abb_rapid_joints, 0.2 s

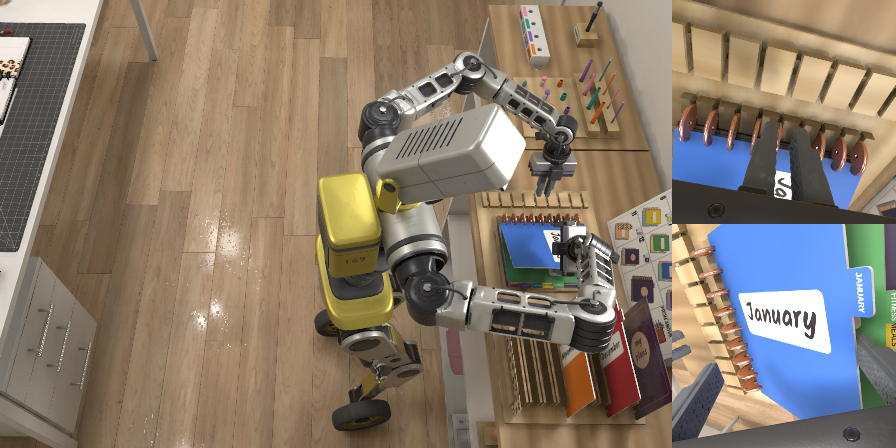R joints 101 27 -124 92 -61 34 56, 487 -36 915, 9 49 -87, -17 -85 -50, 106. L joints 86 33 -102 74 -76 69 116, 523 149 893, -5 -25 -97, 98 -18 0, 12. Torso joints 437. Base. Camera -236 -669 2310, 11 50 -86, 98 -19 1
T_ROB_R: MoveAbsJ [101.2,27.4,-124.2,91.6,-60.8,34.3,56.4], vmax, fine, tool0;
T_ROB_R: g_MoveTo 106.4;
T_ROB_L: MoveAbsJ [85.5,33.2,-101.6,73.5,-75.8,68.6,115.8], vmax, fine, tool0;
T_ROB_L: g_MoveTo 12.1;
Set_torso [436.7];
Set_base [0.0,0.0,0.0];

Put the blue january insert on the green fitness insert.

T_ROB_R: MoveAbsJ [98.4,28.2,-125.1,90.9,-62.0,32.3,54.8], vmax, fine, tool0;
T_ROB_R: g_MoveTo 106.3;
T_ROB_L: MoveAbsJ [86.0,31.8,-102.7,74.0,-77.4,68.5,118.1], vmax, fine, tool0;
